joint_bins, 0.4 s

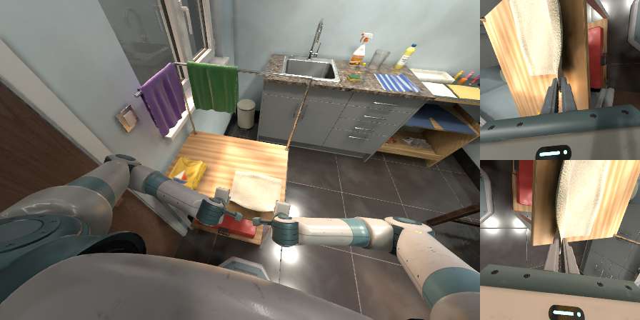R joints 44 28 -100 130 6 -101 9, 420 -77 907, 54 0 -84, 84 0 54, 7. L joints 47 39 -103 134 5 -94 11, 420 154 907, 54 0 -84, -84 0 -54, 7. Torso joints 902. Base. Head 14 52. Camera 128 19 1620, 60 15 -79, 24 -97 0

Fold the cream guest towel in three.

145 130 151 118 181 137 113 15 152 129 143 118 184 141 115 16 128 128 128 128 128 128
